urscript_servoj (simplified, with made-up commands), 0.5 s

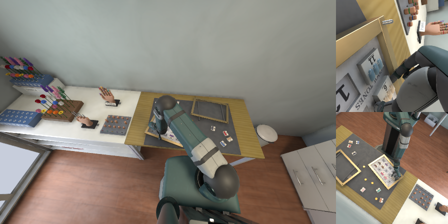R joints -41 74 102 -44 -48, 485 352 35, 54 -12 -83, 22 98 0, 25, tips 15 19 124, 15 74 126, 6 45 64. Torso joints 807. Base. Camera 11 181 967, 56 6 -83, 11 -99 0
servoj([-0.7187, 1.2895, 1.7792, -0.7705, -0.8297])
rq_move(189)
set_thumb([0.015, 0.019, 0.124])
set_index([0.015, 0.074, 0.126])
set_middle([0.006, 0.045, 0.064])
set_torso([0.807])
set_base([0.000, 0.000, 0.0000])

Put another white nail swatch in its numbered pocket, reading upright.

servoj([-0.7178, 1.2853, 1.7900, -0.7771, -0.8299])
rq_move(228)
set_thumb([0.015, 0.027, 0.123])
set_index([0.016, 0.066, 0.124])
set_base([0.000, 0.000, -0.0001])
